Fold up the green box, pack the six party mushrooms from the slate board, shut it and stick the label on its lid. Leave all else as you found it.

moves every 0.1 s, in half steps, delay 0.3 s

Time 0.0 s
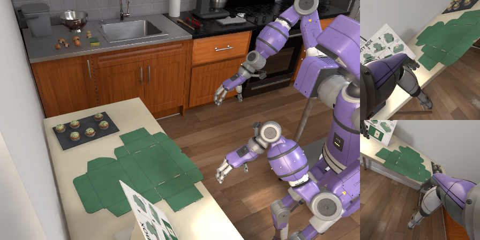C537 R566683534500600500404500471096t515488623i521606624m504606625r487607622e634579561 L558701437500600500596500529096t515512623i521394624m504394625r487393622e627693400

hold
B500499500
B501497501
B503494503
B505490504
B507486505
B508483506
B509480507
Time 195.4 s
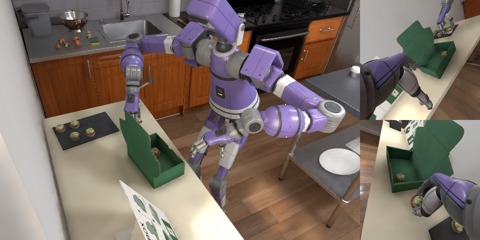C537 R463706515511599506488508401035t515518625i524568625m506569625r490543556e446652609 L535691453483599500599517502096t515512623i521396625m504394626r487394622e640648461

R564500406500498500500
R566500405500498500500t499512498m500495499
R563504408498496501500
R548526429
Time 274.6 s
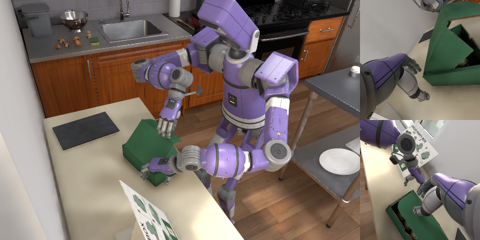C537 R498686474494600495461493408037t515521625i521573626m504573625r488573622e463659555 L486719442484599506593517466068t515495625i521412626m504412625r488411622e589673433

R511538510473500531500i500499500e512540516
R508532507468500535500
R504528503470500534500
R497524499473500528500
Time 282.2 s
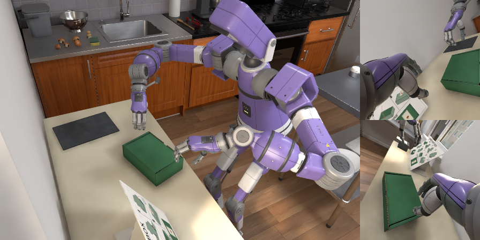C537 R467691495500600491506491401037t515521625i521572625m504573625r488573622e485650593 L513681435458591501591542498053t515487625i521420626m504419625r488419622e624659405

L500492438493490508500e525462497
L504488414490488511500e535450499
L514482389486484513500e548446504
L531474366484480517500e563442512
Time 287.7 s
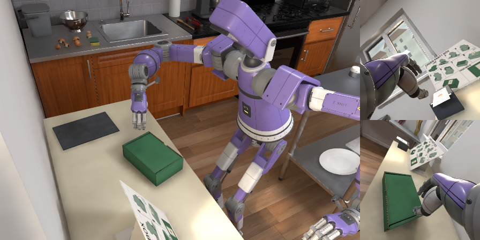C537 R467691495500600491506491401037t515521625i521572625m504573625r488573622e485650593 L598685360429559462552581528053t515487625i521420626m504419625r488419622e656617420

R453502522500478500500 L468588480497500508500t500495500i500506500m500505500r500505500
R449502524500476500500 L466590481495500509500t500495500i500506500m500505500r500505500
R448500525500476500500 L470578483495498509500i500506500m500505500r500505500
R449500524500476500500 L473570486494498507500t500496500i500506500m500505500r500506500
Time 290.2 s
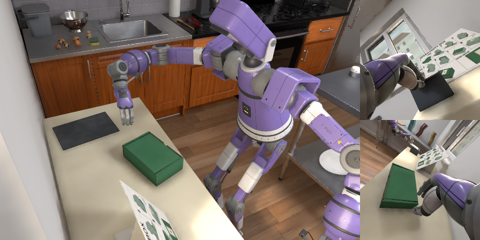C537 R452691503503600491531491406037t515521625i521572625m504573625r488573622e483652587 L579713349423550459544587524001t515462625i521447626m504446625r487449622e646654412

L506458504
L509452505501500497500
L511446504
L512442506501500497500
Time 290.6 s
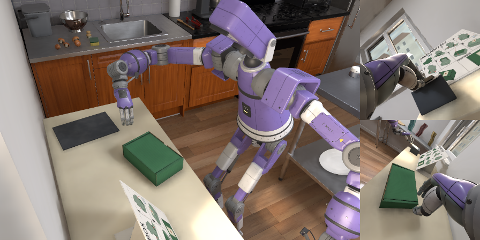C537 R451691502503600491531491406037t515521625i521572625m504573625r488573622e483652587 L579708349424550459544587524000t515460624i521449626m504446625r488450621e648648412

L512436506
L505438515501500497500
L495444527
L470464549502498499500
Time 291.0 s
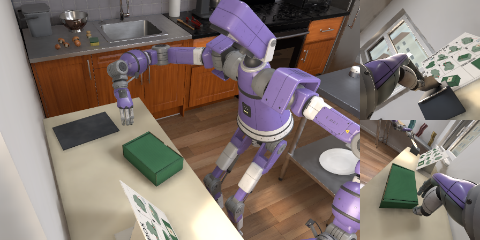C537 R452691502503600491531491406037t515521625i521572625m504573625r488573622e483652587 L581697350425552459545586525000t515460624i521449626m504446625r488450621e651636413

R500500500 L448484571500496500500
L433498587500496500500
L428500592500494500500
L426502592500494500500
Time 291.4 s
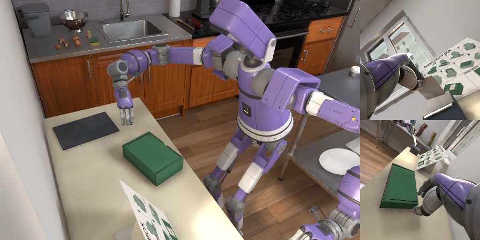C537 R452691502503600491531491406037t515521625i521572625m504573625r488573622e483652587 L578688357426553459546585526000t515460624i521449626m504446625r488450621e653625416

L427502594500494500500t501496499m500502499
L428502592500496500500
L427500590500496500500
L426502586500494500500
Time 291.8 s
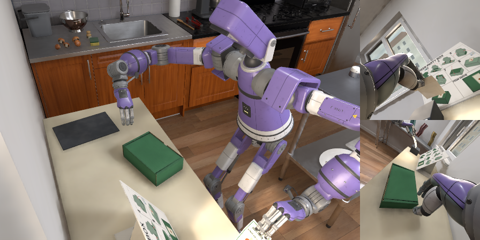C537 R452691502503600491531491406037t515521625i521572625m504573625r488573622e483652587 L563688376428553455545585528000t515460624i521449626m504446625r488450621e653627415

L424502578500494500500
L416502571500494500500
L409500561500496500500
L399502568500496500500
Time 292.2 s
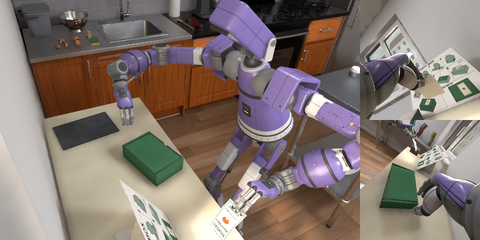C537 R452691502503600491531491406037t515521625i521572625m504573625r488573622e483652587 L548688394430553452543585530000t515461624i521449626m504446625r488450621e650641412

L398502579500494500500
L406500596498494501500e391632514
L419502609498494501500e383622529
L436502617500494500500
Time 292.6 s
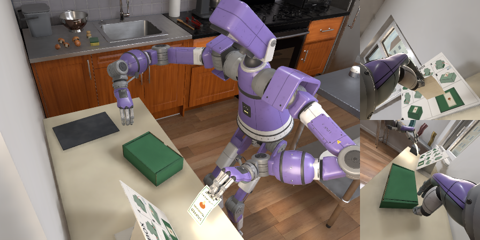C537 R452691502503600491531491406037t515521625i521572625m504573625r488573622e483652587 L529689408432553450542585532000t515461624i521449626m504446625r488450621e636666411

L452502618500494500500
L460502612500494500500
L459502606500494500500
L450502595500496500500e405554574
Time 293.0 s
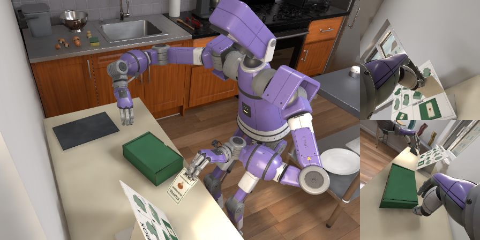C537 R452691502503600491531491406037t515521625i521572625m504573625r488573622e483652587 L514689430434553446540585534000t515461624i521449626m504446625r488450621e613690419

L436502594500496500500e396542580
L430502591500494500500e399530586
L428502592500494500500e404520592
L426502592500496500500e409510594
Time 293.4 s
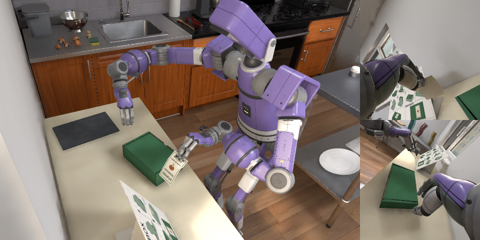C537 R452691502503600491531491406037t515521625i521572625m504573625r488573622e483652587 L505689451437553443539585535000t515461624i521449626m504446625r488450621e593702435

L428502592500496500500e418502594
L428500592502494499500e415486591
L432500590e409466574
L452500563500498500500e433466545
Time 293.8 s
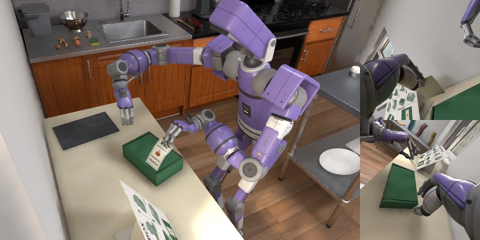C537 R452691502503600491531491405037t515521625i521572625m504573625r488573622e483652587 L490690470439553440537585537000t515461624i521449626m504446625r488450621e574705455

L480500527e468482517
hold
hold
hold
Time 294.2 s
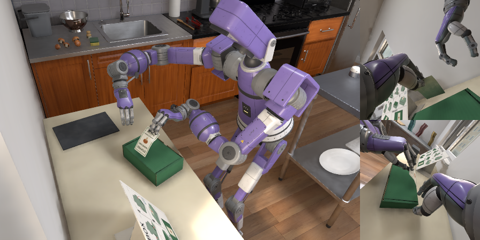C537 R451691503503600491531491406037t515521625i521572625m504573625r488573622e483652587 L478690485441552438536585538000t515461624i521449626m504446625r488450621e561700465

hold
L499502498
L499502498
hold
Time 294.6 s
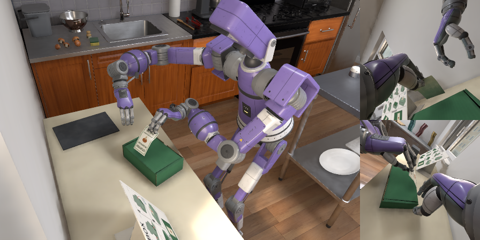C537 R452691502503600491531491406037t515521625i521572625m504573625r488573622e483652587 L478690485441553439536585538000t515461624i521449626m504446625r488450621e561700465

hold
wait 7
L499506503507498506500
L499516503511498510500
L502526504511498510500
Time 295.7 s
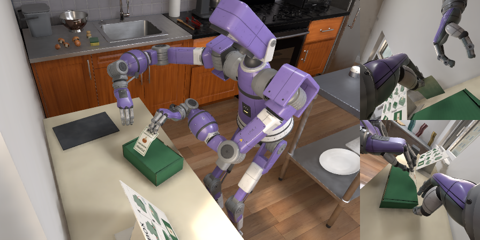C537 R452691502503600491531491406037t515521625i521572625m504573625r488573622e483652587 L478690485441553439536585538000t515461624i521449626m504446625r488450621e561700465

R504500494502498499500 L505530506508498507500
R523506460506490499500 L510534513504500505500
R545512426508480498500e480504434 L516536515
R557516405510474498500e477504414 L518538514
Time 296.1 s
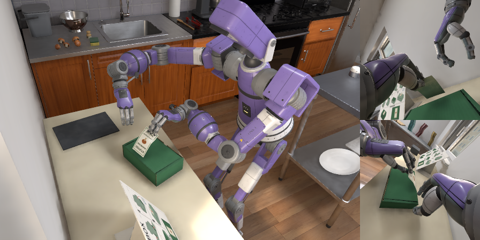C537 R452691502503600491532491406037t515521625i521572625m504573625r488573622e483652586 L478694485439553442531584544000t515461624i521449626m504446625r488450621e563702467

R558516404510474498500e480502406 L518540514
R552524418510478498500 L513538514
R545530437508482498500 L510534513
R532546465504488500500 L506522508
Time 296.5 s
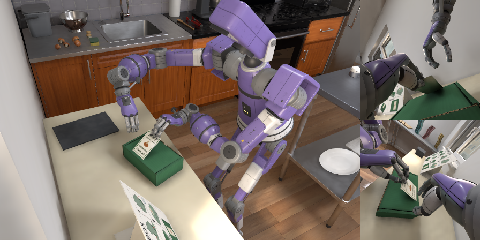C537 R461694488505600498544496411037t515521625i521572625m504573625r488573622e479653571 L481701488438553442530584545000t515461624i521449626m504446625r488450621e567704469

R519556489
R512558503500498500500
R510554506 L500500500
R504544505
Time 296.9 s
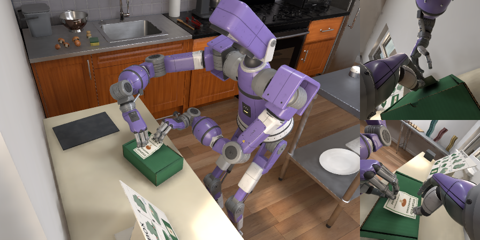C537 R469701477506600504554500416037t515521625i521572625m504573625r488573622e478657561 L483707490438553442530584545000t515461624i521449626m504446625r488450621e568706471

R501532502
R500518500
hold
hold
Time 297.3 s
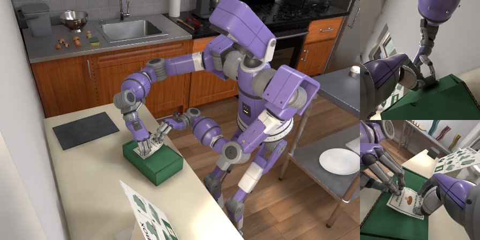C537 R470711478506600504555500416037t515521625i521572625m504573625r488573622e480661562 L483707490438553442530584545000t515461624i521449626m504447625r488450621e568706471

Rm500501501 Lt500497499i500503499m500501499
Lt500499500i500501500
Rt500501499 Lt500501500i500499500m500499500r500499500
Rm499502502 Lt500502500i500499500m500498500r500498500
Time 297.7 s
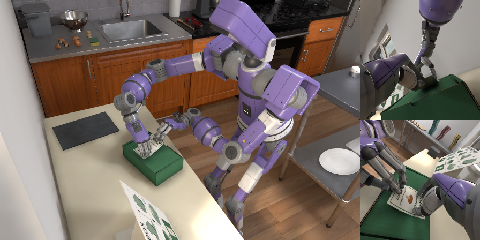C537 R470712478506600504555500416037t515520625i521572625m504572624r488573622e480661562 L483707490438553442530584545000t515461624i521450626m504447625r488450621e568706471

Lt500502500i500496501m500497501r500497500
Lt500502499i500496500m500497500r500497500
Lt500505500i500490500m500494500r500493500
Rm500503502 Lt500511499i500485500m500490500r500486500
